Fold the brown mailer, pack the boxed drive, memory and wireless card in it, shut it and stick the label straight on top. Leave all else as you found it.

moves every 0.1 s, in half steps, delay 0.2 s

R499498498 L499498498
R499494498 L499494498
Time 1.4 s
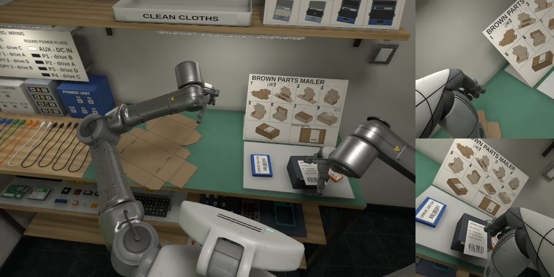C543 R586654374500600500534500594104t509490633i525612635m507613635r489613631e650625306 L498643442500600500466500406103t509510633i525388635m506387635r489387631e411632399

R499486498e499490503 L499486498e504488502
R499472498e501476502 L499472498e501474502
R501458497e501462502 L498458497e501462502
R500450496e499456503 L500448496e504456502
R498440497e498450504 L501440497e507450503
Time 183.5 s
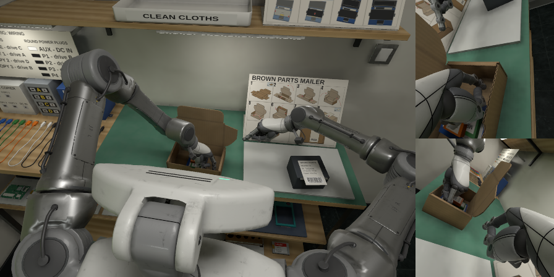C543 R551677432479597509412477541000t527585603i531615634m505544570r490541563e621616343 L489694411478597485418474449000t527415602i531382632m505457571r490459564e431571384

R448504455502506499500i500504497e509474492
R461502434502510499500i501504497e518456479 Li499497499
R451500436500514500500i501504497e510458486 Li498497499
R429500462498518501500i503506496 L493518497
R414498490501520502500i504507495
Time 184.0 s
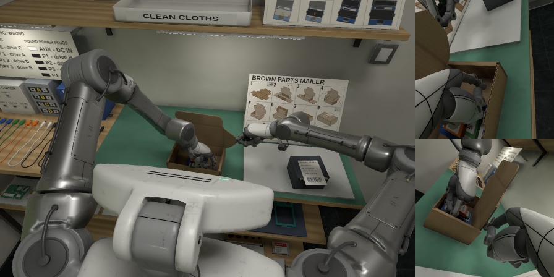C543 R536678423481598511415478547000t527585603i527613635m505544570r490541563e621609343 L490694411478596485418474449000t527415602i531382631m505457571r490459564e430571384

R418500523501526502500i505508494
R436504549501532502500i505508493 Li499496499
R465504546501526502500i503508494
hold
R513498487503492501500i499505497
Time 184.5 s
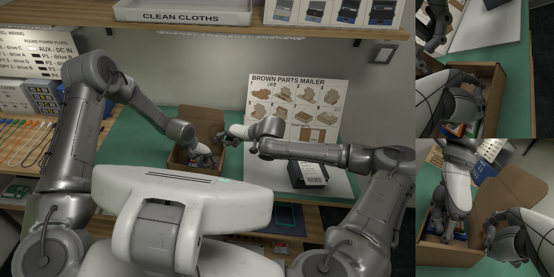C543 R519678428484598514427478565000t527585602i534618629m505544570r490541563e614619351 L489694411478597485418474449000t527415602i531381631m505457571r490459564e431571384

R533496458503474501500i499505498 Li499498499
R557498455500468500500i498503499
R573500469499472498500i498502500
R561492469495488496500i498500502
R534482453490508487500i499497503e525466465
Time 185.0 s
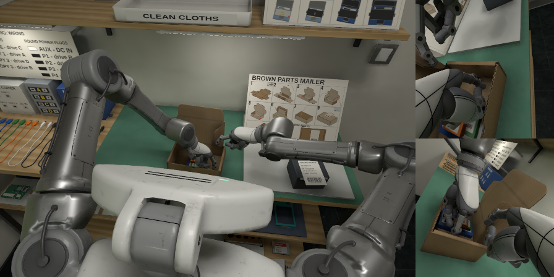C543 R529678421481597512417478551000t527585602i532623626m505544570r490541563e619606345 L489694411478596485418474449000t527415602i531381631m505457571r490459564e431571384

R516476438487522482500 Li499498500
R507474436487528482500i500496503
R504482453490522487500
Li500498500
hold
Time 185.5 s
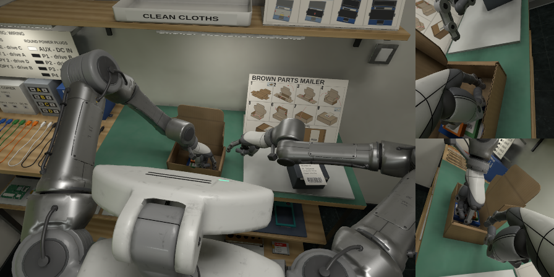C543 R535673407494600506424492564000t527585602i531619631m505544570r490541563e625601337 L489694411478596485418474449000t527415602i530381631m505457571r490459564e431571384

hold
Li500497499
hold
hold
R502502499 Li500498499
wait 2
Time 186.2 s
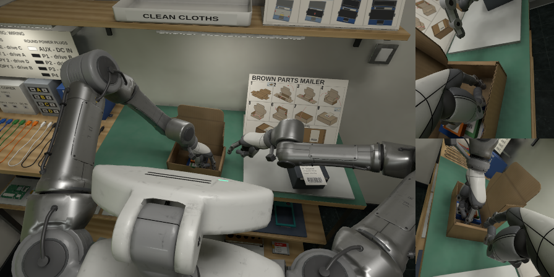C543 R535673407494600505424493565000t527585602i531618631m505544570r490541563e625601337 L489694411478597485418474449000t527415602i531381632m505457571r490459564e431571384

Li500497498
hold
L494510499
L499486498i499499499
L503454501
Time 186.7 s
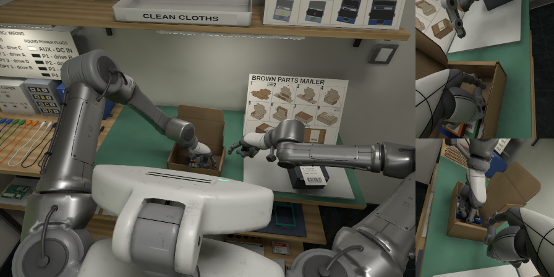C543 R535673407494600505424493565000t527585602i531618631m505544570r490541563e625601337 L489694411478596485418473449000t527415602i531381631m505457571r490459564e431571384

L503414501
L491394496501500502500i500501501
L466406495502502496500i501501501
L440430498505506490500
L409458502508510483500
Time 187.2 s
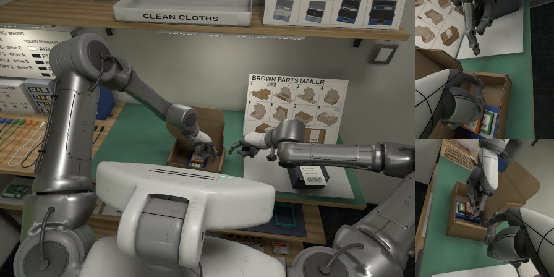C543 R536673407494600505424492565000t527585602i531618631m505544570r490541563e625601336 L488675411476596485419471449000t527415602i531381631m505457571r490459564e427557376

R486498497498504497500 L389476503511512479500e326536479
R458494486492514491500 L381486506510514478500
R432488474487524487500 L386492510510518478500
R422486469484530486500 L392504520509522476500
R421484471484530486500 L394512531507526474500
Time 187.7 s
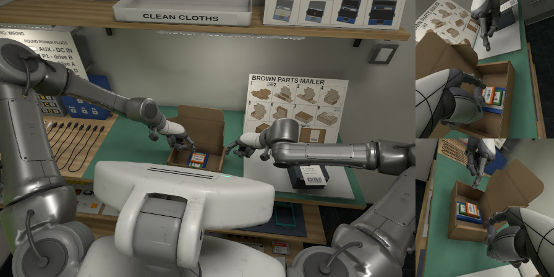C543 R529672404499600500430500572000t527585602i531618631m505544570r490541563e621602342 L463668413492600496410491458000t527415602i531381631m505457571r490459564e385565368

R417488481484526486500e418484577 L397518538507528474500
R411488494484520486500e403476579 L399518542509528473500
R406490512486510490500e394478576 L405518545506528472500
R402492524488502491500 L416518555506526475500
R402500533490500492500 L439516576505524485500
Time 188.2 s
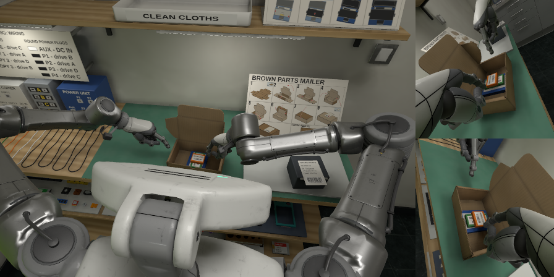C543 R507669401509598485447518583000t527585602i531618631m505544570r490541563e600598361 L438672423514599502403515482000t527415602i531381631m505457571r490459564e358594357

R407512537490500492500 L460514595501522494500
R416530543490500495500 L480512604499518498500
R428548543491500496500 L497512605500514500500
R452570530496500498500e430548525 L521512605
R476584515499500498500e457556515 L536508591
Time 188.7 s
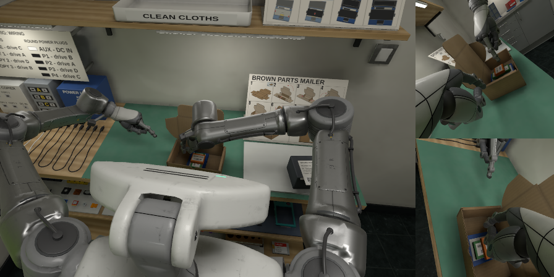C543 R483675411516595474449530580000t527585602i531618631m505544570r490541563e572600374 L427676447523597499403523500000t527415602i531381631m505457571r490459564e370608371

R495588503e479560508 L531504549501500502500
R505580497e490558506 L516498514
R507558493e500542500
R509536492
R510526494i500501500
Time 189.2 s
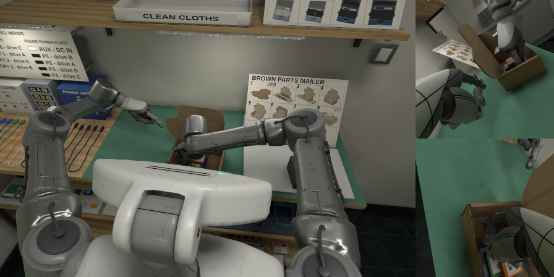C543 R480694413516595474449531580000t527585602i531618631m505544570r490541563e566612376 L432677459523597499403523501000t527415602i531381631m505457571r490459564e384615381

hold
L504502502
hold
hold
hold
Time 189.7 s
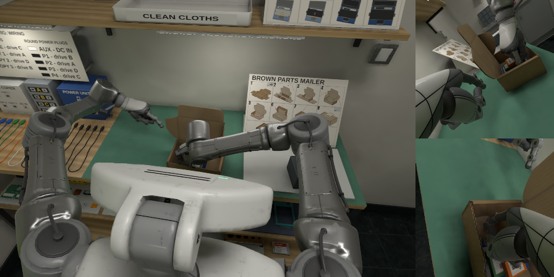C543 R480694413513596477448526581000t527585602i531617632m505544570r490541563e568614376 L432677459523597499403523501000t527415602i531381631m505457571r490459564e385615381

Ri500502499 L501500502
hold
Ri500503499
Ri500502500
hold
Ri500503499 L503498498
L531500493
L569504483
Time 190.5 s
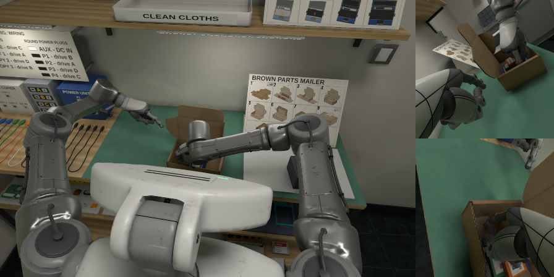C543 R480694413513597477448526581000t527585602i531617632m505544570r490541563e568614376 L432677459522597499403522501000t527415602i531381631m505457571r490459564e385616381

Ri500504499 L564504460500498500500
L527502438500494500500e443464465
L506498426502490499500
R504520495 L517498421502488499500
Ri500504499 L546496434499484498500
